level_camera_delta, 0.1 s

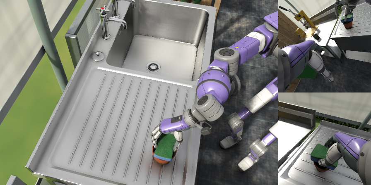R 101 888 383, -14 91 -39, -97 -5 24, 49, tips 16 17 124, 21 80 125, 4 81 125, -13 80 122. L 544 786 303, 0 100 0, 86 0 52, 96, tips 15 12 123, 21 -106 124, 4 -106 125, -13 -107 122. Camera 1283, 0 82 57, 100 -1 0

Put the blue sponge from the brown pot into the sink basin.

R500478506500500500485t499503500i500497500m500498500r500495500 L500500500
